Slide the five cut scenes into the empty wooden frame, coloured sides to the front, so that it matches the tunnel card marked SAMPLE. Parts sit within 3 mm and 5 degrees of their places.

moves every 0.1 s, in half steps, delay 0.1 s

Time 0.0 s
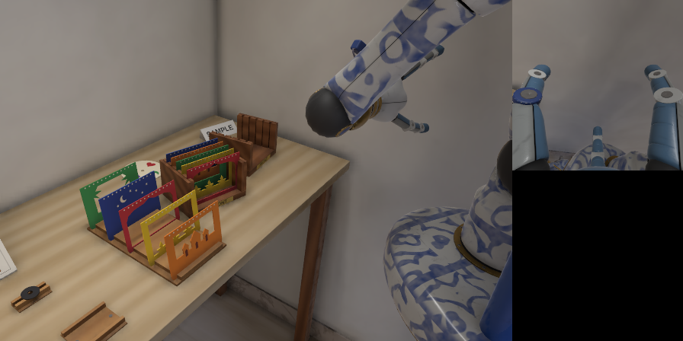C531 R573565441570507571571491430142t500418647i571541647m429541647e580500378

hold
B503503500
B510511500
B519522500
B526531500
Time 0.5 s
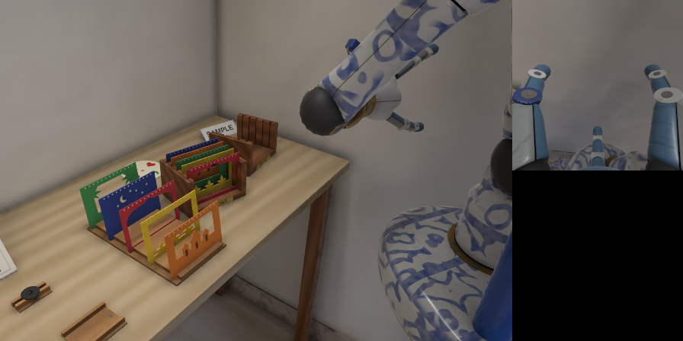C531 R569565442570508571571491430142t500418647i571541647m429541647e577500379

B532538500
B537543500
B538545500
B536542500
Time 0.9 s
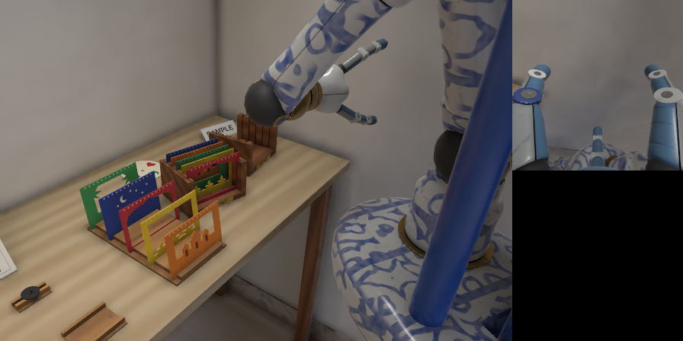C531 R543565450570507571571491430142t500418647i571541647m429541647e551500387

B533538500
B526531500
B518521500
B509510500
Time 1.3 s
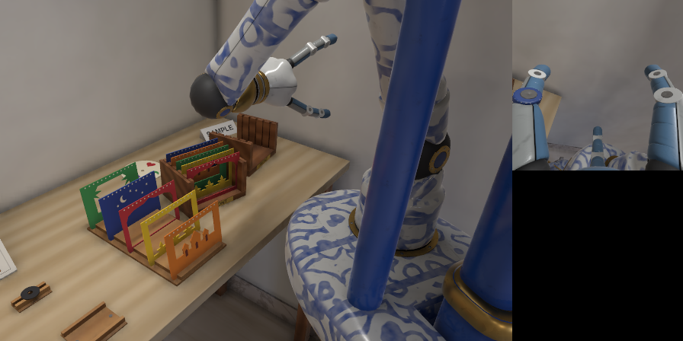C531 R526565455570507571571491430142t500418647i571541647m429541647e534500392

hold
hold
hold
hold
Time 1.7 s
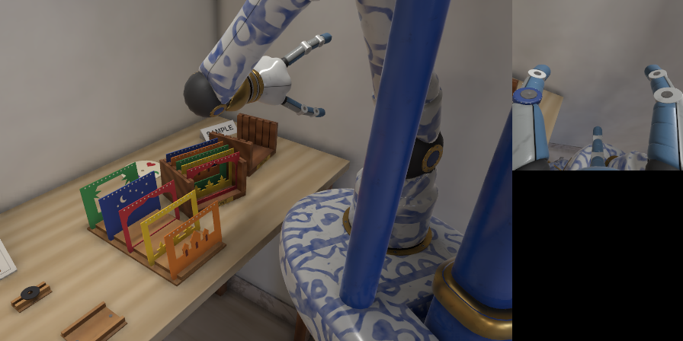C531 R525565456570507571571491430142t500418647i571541647m429541647e533500393

hold
R489502498507500519500t500502500i499499500m501499500
R475506494515500538500t500507500i494497500m506497500
R472506494517502546500t500512500i490494500m510494500
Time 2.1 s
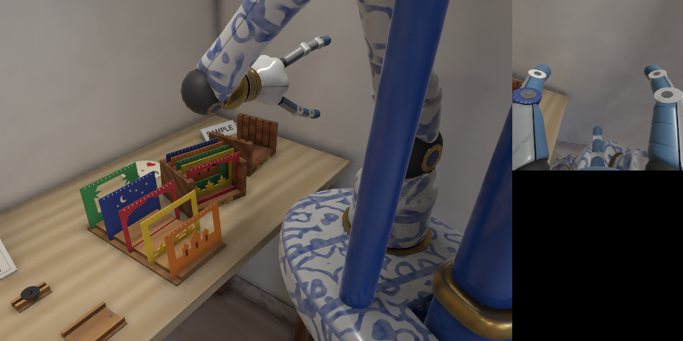C531 R523566455569512571572501430142t500420647i570540647m430540647e533500393

R472506494515504550500t500511500i490495500m509495500
R473508496513504551500t500508499i491495499m509495499
R477506493512504549500t500506500i491495500m509495500
R475506494508504550500t500505500i491494500m509495500
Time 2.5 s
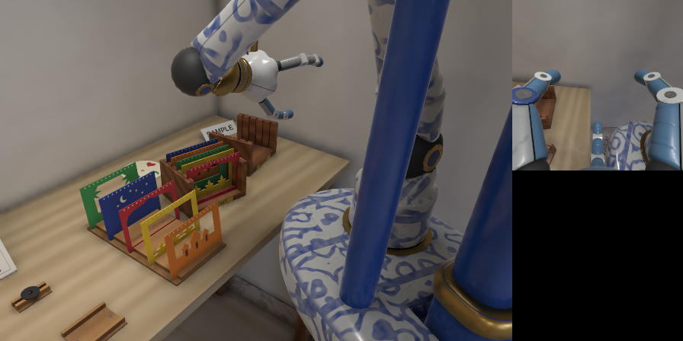C531 R517568453562531572561539430113t500434647i555532647m444532647e540497396

R475506494505506549500t500506500i490494500m510494500
R478506495505508549500t500507500i490494500m510494500
R478506495503508550500t500508500i490494500m510494500
R478506495501508549500t500508500i490494500m510494500
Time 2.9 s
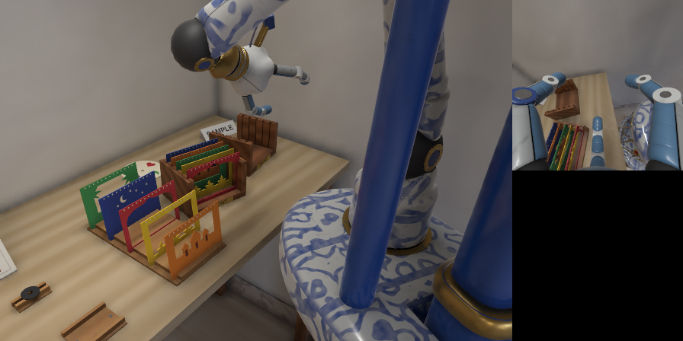C531 R511570452551551570537560430089t500443647i543525647m456525647e548495401

R478504495501510549500t500508500i490494500m510494500
R478504495498512549500t500508500i489494500m510494500
R478506495495512548500t500509500i489494500m511494500
R479506497493514549500t500512500i490494500m511494500
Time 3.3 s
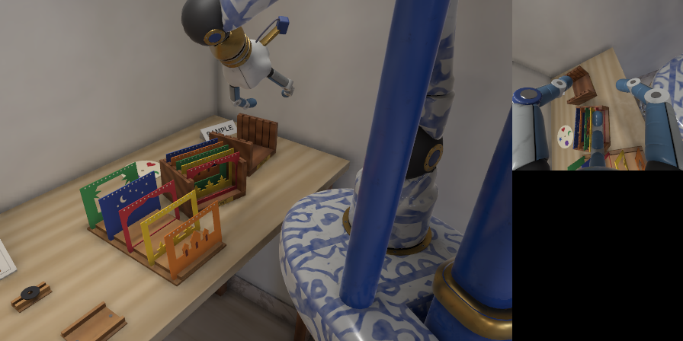C531 R505571451534568565506568427063t500453647i531518647m468518647e557493408

R479506497492514550500t500512500i495497500m505497500e548500543
R478506495491514549500t500512500i497498500m504498500e550504544
R478508495490514547500t500503499i498499499m502499499e547506541
R478506495487516546500t500507498i488493496m512493496
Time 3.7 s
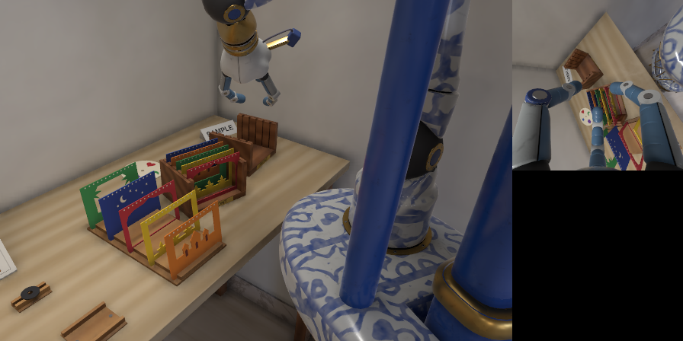C531 R500573450516580558477560424045t500466647i525514647m475515647e565493415

R479506497487516546500t500502500i499500500m501499500
R479506497485516547500t500503501m498501501
R478508495484516546500t500503501
R478508495481518545500t500507498i492495497m508496497e546516532
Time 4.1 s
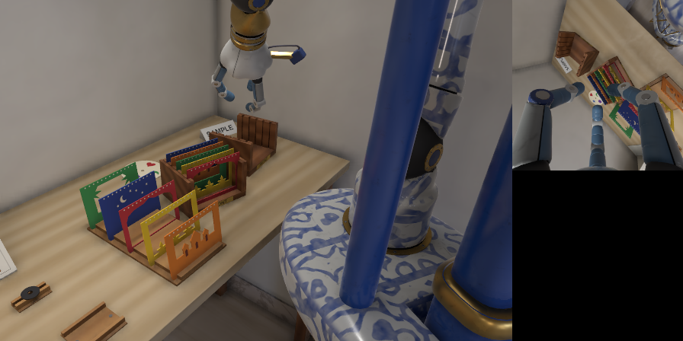C531 R494575448490587548446535424040t500470647i523514646m477513646e578496423

R478508495480518543500t500502500i501500500m499501500
R478508495477516543500
R477508493477516543500t500498501
R475508494476518541500
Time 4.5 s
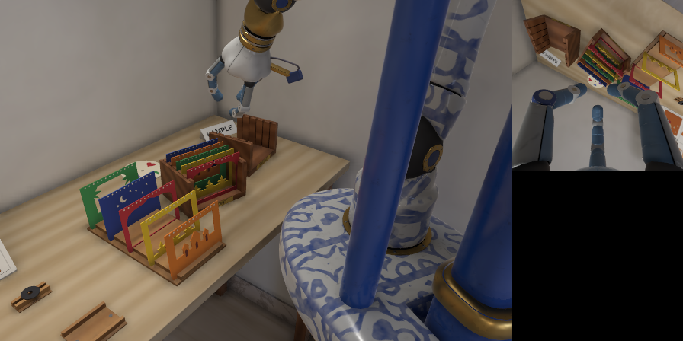C531 R488577447467587536429502429038t500473646i523513646m477514646e587499428

R475510494475518539500e530512510
R472510494474520538500e521508503
R470512493473522536500e505500490
R462514493474528531500e479486475
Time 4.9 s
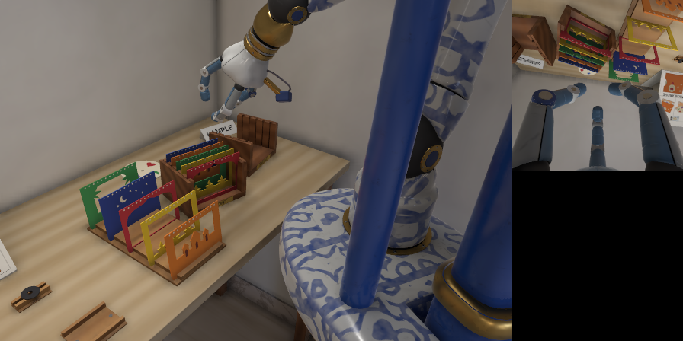C531 R481579445447581527423468444039t500472646i524513646m476514646e591500427

R456516490473532524500
R450516489471534521500
R449516490469534518500
R449518490465534508500
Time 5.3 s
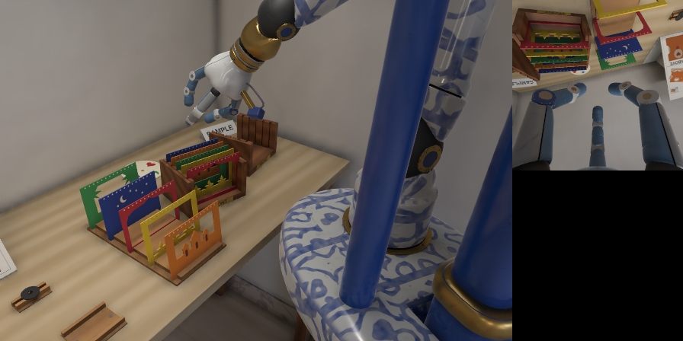C531 R470583443441577524420446475039t500472646i524513646m476514646e579495419

R449518490464534499500
R451516491467530490500
R458516494471526485500
R463512495475524483500
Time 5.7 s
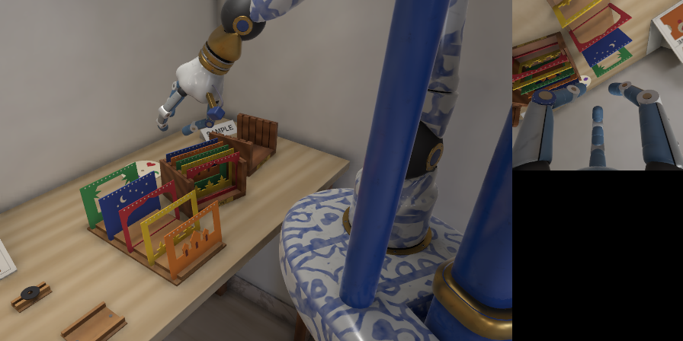C531 R460587441451586516414449509039t500472646i524513646m476514646e560493413

R460506492478522483500
R455506489479522485500
R453516490477524479500
R450520492476526473500
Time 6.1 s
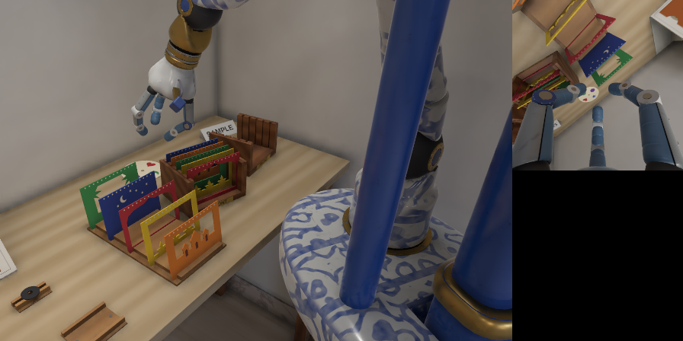C531 R451589438467594509412466531039t500472646i524513646m476514646e536499394

R443528489477528467500
R440534488479530463500
R440544488483526461500
R443556489487522461500
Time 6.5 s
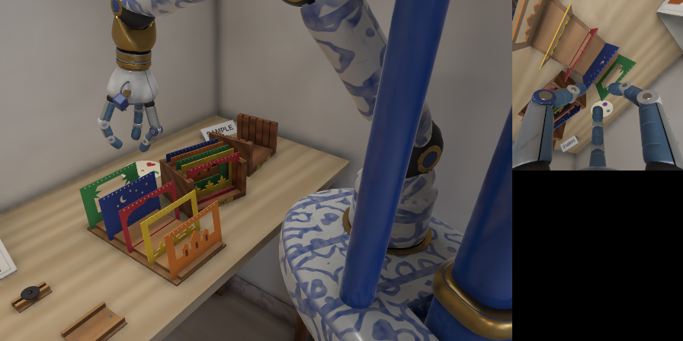C531 R439597435495600498415497553039t500472646i524513646m476514646e507516391

R461558491492516472500
R484550494494506487500
R498530497
R500512500
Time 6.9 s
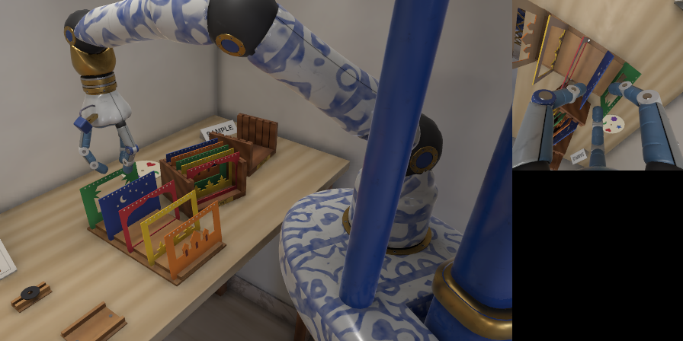C531 R434608433509599493420512558039t500472646i524513646m476514646e496529395

hold
hold
hold
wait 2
R501512497t500503500i497499500m502498500
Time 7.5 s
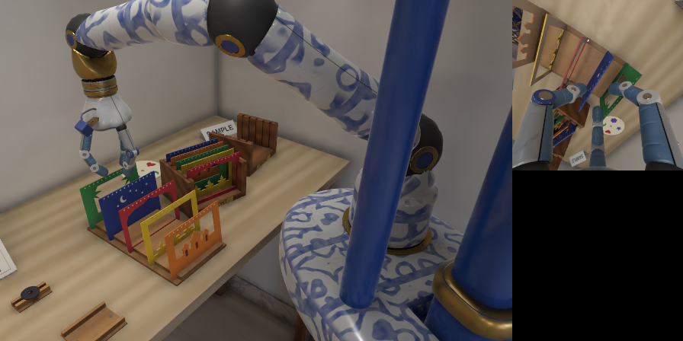C531 R434608433509599493419511558039t500472646i524513646m476514646e496528395

R502526492t500505500i496498500m504498500
R501534490t500505500i496498500m504498500e493514485
R501538490t500505500i496498500m504498500
R500536493t500505500i496498500m504498500
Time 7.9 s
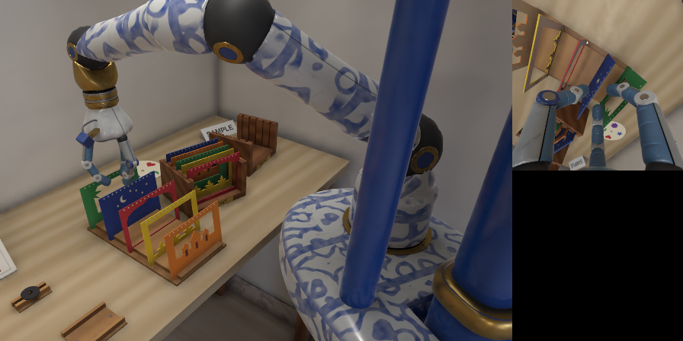C531 R434616431509599493419511558029t500478646i520511646m480512646e494531393

R502526496t500505500i496498500m504497500
R503514498t500505500i496498500m504497500
Rt500505500i496497500m504497500
R500500500t500505500i496497500m504498500
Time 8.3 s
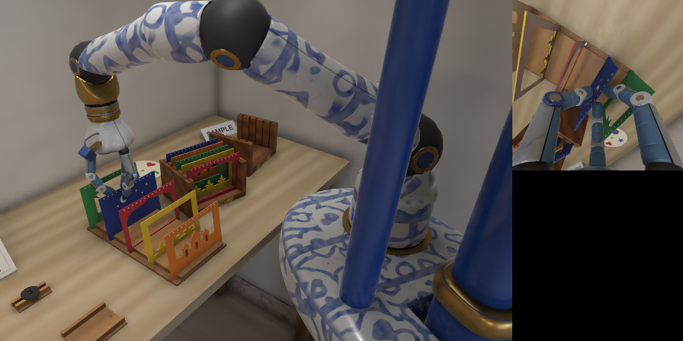C531 R434619431509599493419511558018t500485647i515509647m485509647e494532393

Rt500505500i496497500m504498500
Rt500505500i496498500m504498500
Rt500505500i495498500m504498500
Rt500505500i495498500m504497500
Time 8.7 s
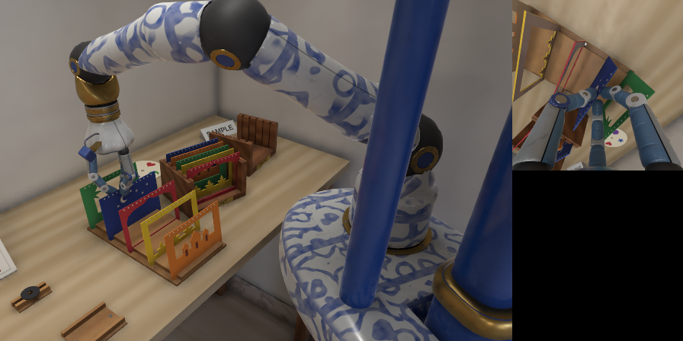C531 R434619431508599493419511558007t500490647i511507647m489507647e494532393

Rt500499500i500499500m505497500
Rt500499499m505497499
Rm506496499
Rt500505498i495497498m504497498
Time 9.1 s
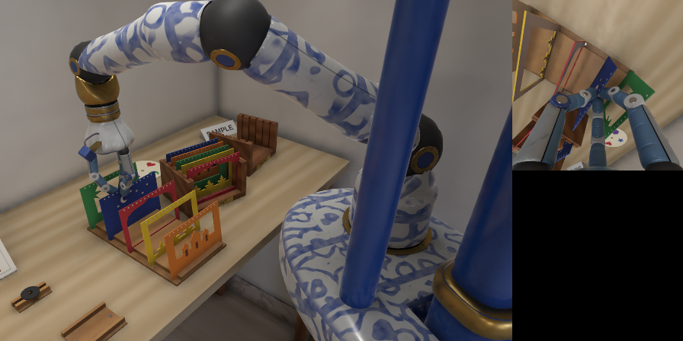C531 R434619431508599493419511558005t500489647i510506647m493505647e494532393

Rt500509496i491495495m506496495
R500496500t500512495i488493493m509493493
R500480500i490493494
R500460500501500502500i490493494
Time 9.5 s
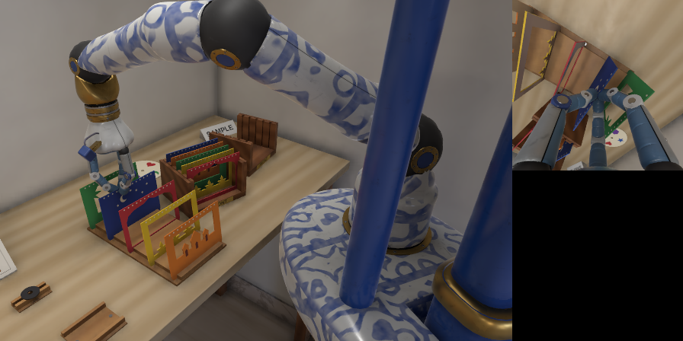C531 R434618431509599493419511558000t500492647i507505646m494505646e494531393

R500436500504500502500
R501414502505500504500
R504402507505500504500e528466496
R510398512504500502500e527468502
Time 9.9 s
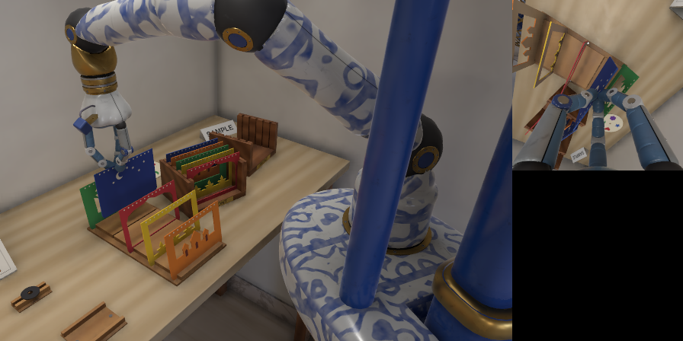C531 R434600431505600496419506559000t500492647i506505646m494505646e500524392

R524412537503498501500e525468517
R539436565e521472529
R550462582499496498500e515478535
R554482589e512484537
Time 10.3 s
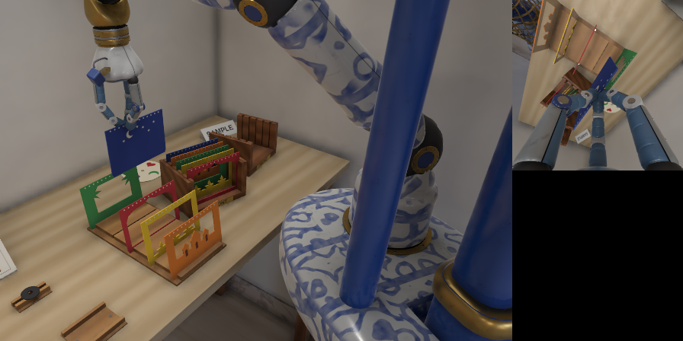C531 R442585444505600498418505557000t500492647i506505646m494505646e505517398

R555494590500496500500e511488540
R558500591500496500500e510490541
R558500591500496500500e505494542
R556498592500494500500
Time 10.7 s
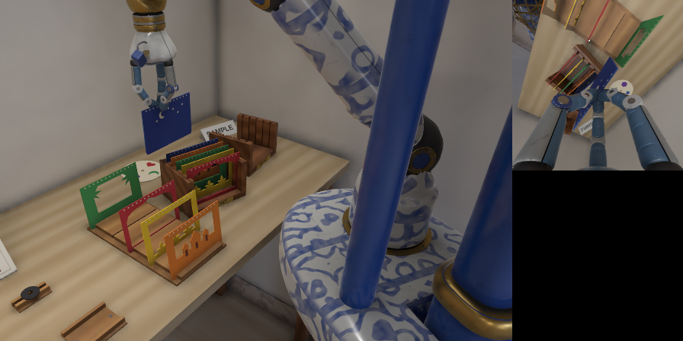C531 R453584462504600497417505555000t500492647i506505646m494505646e507515405

R556500592
R557500594502496499500
R555500590502494499500
R555500590e499512555
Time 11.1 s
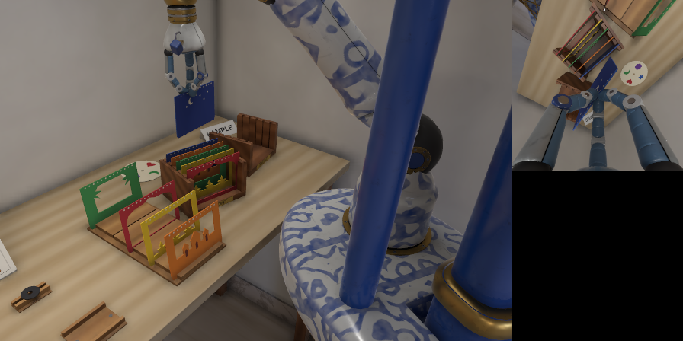C531 R467584485505600497414506551000t500492647i506505646m494505646e508515419

R556500592500496500500e500516557
R556500592e505518563
R554506589501496502500e506520562
R548514579
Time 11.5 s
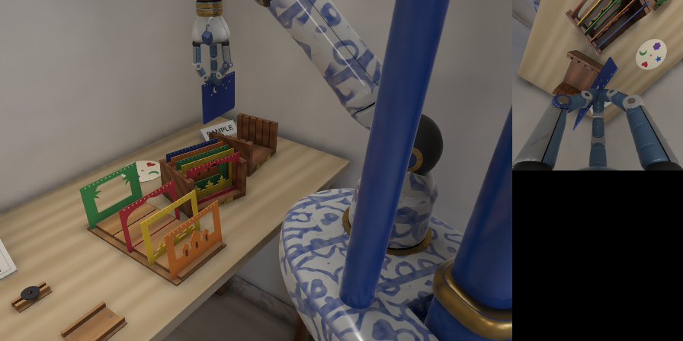C531 R479585506505600497413506548000t500492647i506505646m494505646e509520433

R532524551
R515530524
R505518508
R501506502
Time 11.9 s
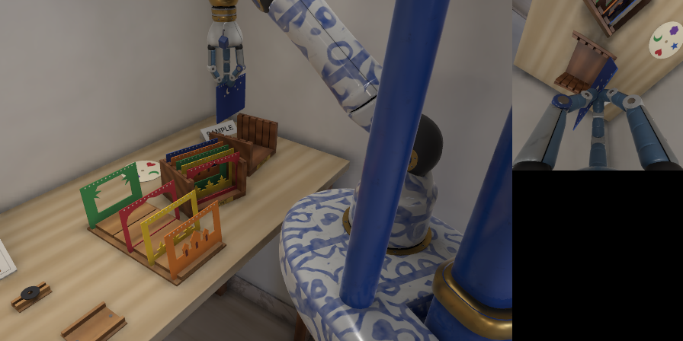C531 R484590513504600497412505548000t500492647i506505646m494505646e509522439

hold
hold
hold
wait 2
R499510503502498499500
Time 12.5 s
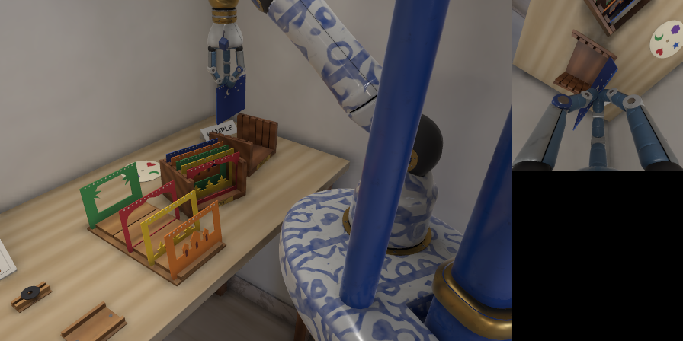C531 R484590513504600497412505548000t500492647i506505646m494505646e509522439

R499520503
R498524501502498499500
R498526501
R500528500
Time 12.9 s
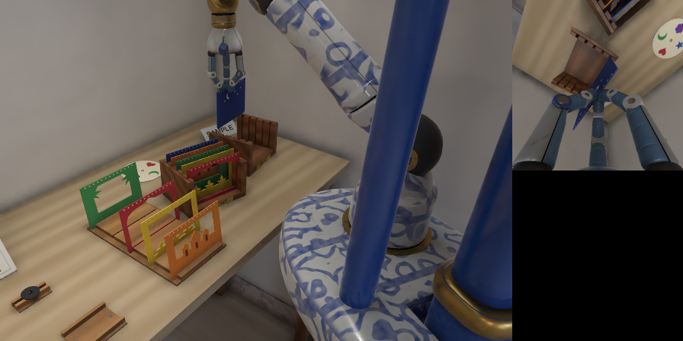C531 R483595514505600499412505547000t500492647i506505646m494505646e507524439

R500532500501500502500
R500544500503500505500
R502556499505500508500e492504491
R502560496508500512500
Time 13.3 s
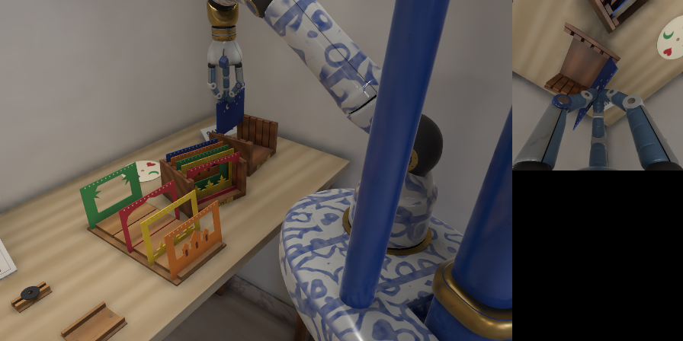C531 R483602514504600499412503547000t500492647i506505646m494505646e507525439

R502558496509500513500
R502542499506500510500
R501526502503500505500
R500514500
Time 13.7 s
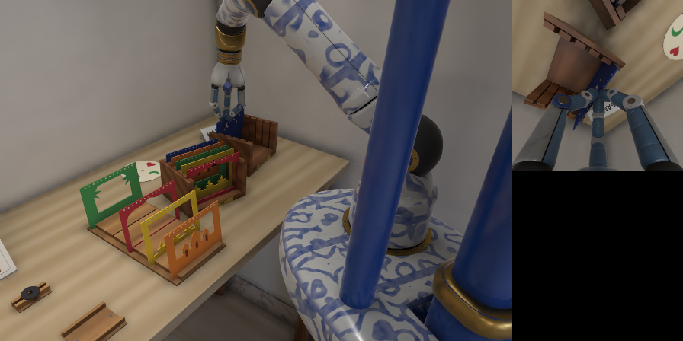C531 R483615514495600504412493547000t500492647i506505646m494505646e506524437

hold
hold
hold
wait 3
Re508494505
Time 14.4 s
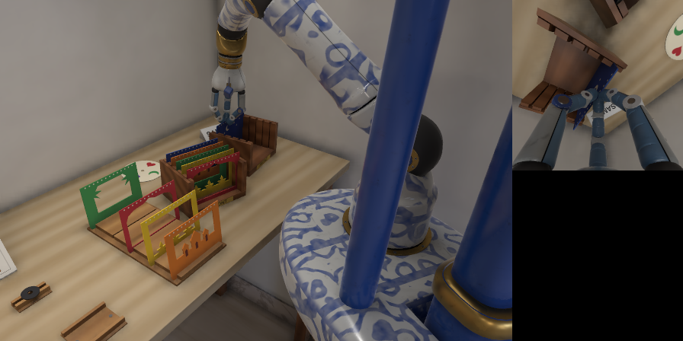C531 R484616514495600505412493547000t500492647i506505646m494505646e506525437

Re526482514
Re537476521
Re541476524
Re539478525
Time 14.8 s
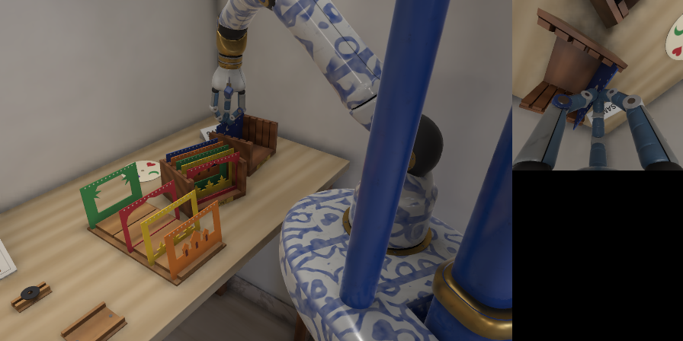C531 R484616514495600505412493547000t500492647i506505646m494505646e513520441

R500500500500498500500e539482525
R500498500502498503500t500505497i496496497m505497497e535484518
R500496500503500508500t500499500i500499500m501500500e530484507
R501486497503500508500i501500500m499500500e523484499
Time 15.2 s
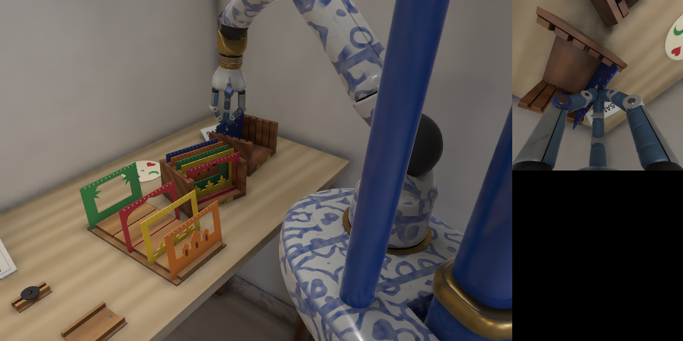C531 R484616514493600506412491546001t500491647i507505646m494505646e519517445

R502470499t500499500i501501500m498501500
R500448496504502502500t500499500i502501500
R498426485508502505500t500498500i502501500m498501500
R496428460513504509500t500491499i508504500m492504500
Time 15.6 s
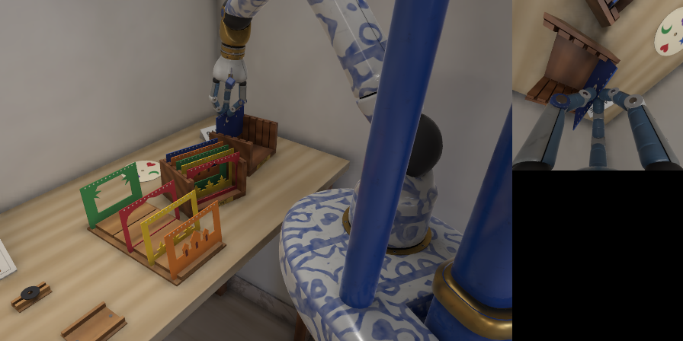C531 R483605512489599510413485547006t500489647i509507646m492506647e526510440

R494450428516506514500t500487499i512506500m487506500
R489474405516504518500t500486500i514507500m486507500
R488490396516504518500
R490498395515504519500i505502500
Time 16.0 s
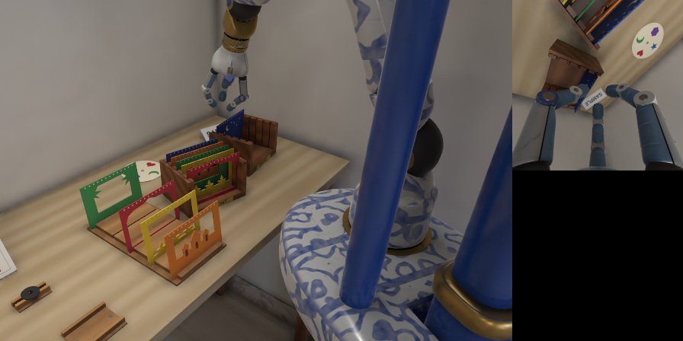C531 R481598494477594523418468547036t500473647i522513646m478513647e539499422

R489500398511502521500
R489500398503502519500
R488500396497502514500
R488500399490502506500
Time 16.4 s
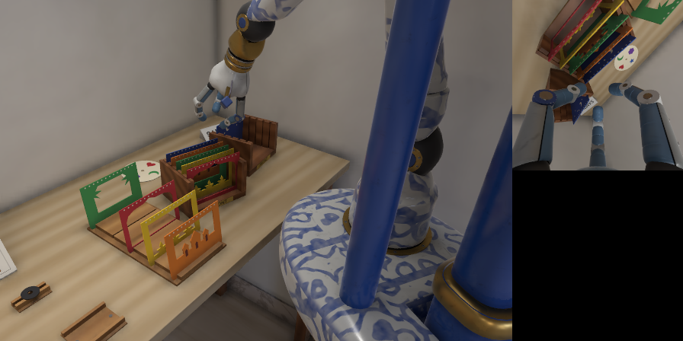C531 R479597473465589528424455547039t500472647i524514646m476514647e550495414

R486500400484500501500
R486500400480500494500
R486498400477500486500
R484498401477500479500
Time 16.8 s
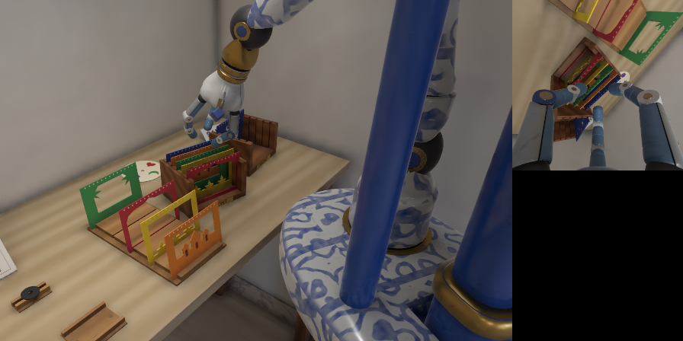C531 R475597448467593516423464553039t500472647i524514646m476514647e557493409

R483498402477502475500
R482498400478502473500
R483498399480500472500
R483504399482500471500
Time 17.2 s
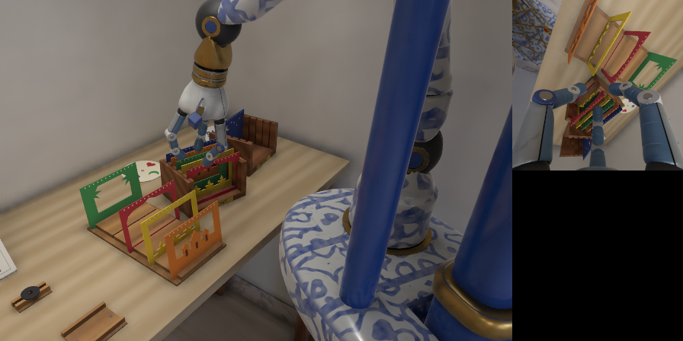C531 R473597425486599502419487557040t500472647i524514646m476514647e550494408

R483512399485502472500
R485528413488502474500e433516481
R489554438492500479500
R492564465495500484500
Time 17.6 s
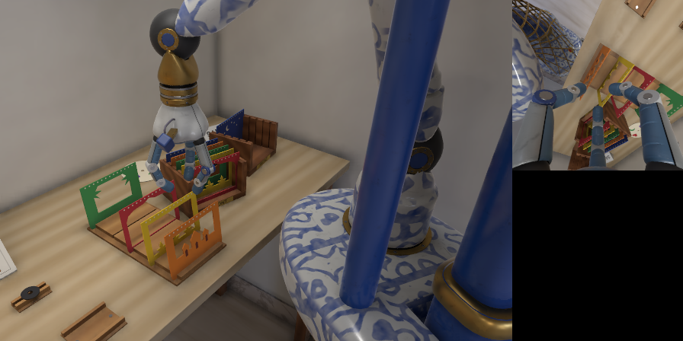C531 R470604406505600495419507559040t500472647i524514646m476514647e536498404

R497552488
R501532497
R501512502497500499500
hold
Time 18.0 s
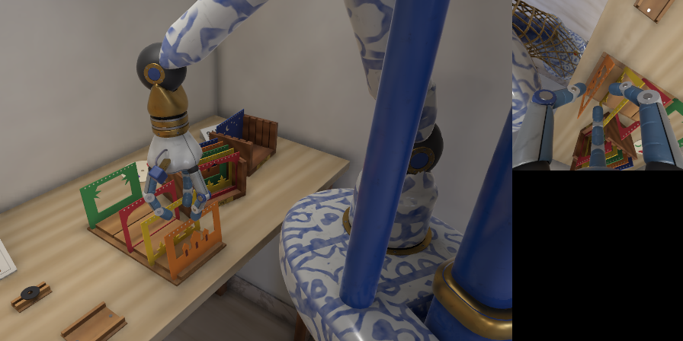C531 R470612405509599493420511559040t500472647i524514646m476514647e529500404

R500500500
hold
hold
hold
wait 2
